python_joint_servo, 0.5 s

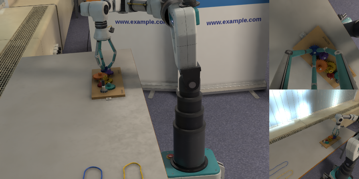R joints 88 57 -77 123 -90 97 133, 403 -171 48, -1 2 -100, -38 92 2, 18, tips 0 -14 198, 15 9 199, -12 8 199. Torso joints 280. Base. Camera 308 1570 720, -2 -91 -42, -100 5 -5
arm.servo_j([1.529, 0.988, -1.341, 2.138, -1.567, 1.696, 2.319])
arm.gripper.move(0.018)
arm.move_thumb(0.000, -0.014, 0.198)
arm.move_index(0.015, 0.009, 0.199)
arm.move_middle(-0.012, 0.008, 0.199)
torso.move(0.280)
base.move(0.000, 0.000, 0.000)

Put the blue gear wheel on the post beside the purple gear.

arm.servo_j([1.697, 1.000, -1.235, 2.219, -1.585, 1.729, 2.383])
arm.gripper.move(0.052)
arm.move_thumb(0.000, -0.032, 0.199)
arm.move_index(0.027, 0.016, 0.200)
arm.move_middle(-0.028, 0.016, 0.200)
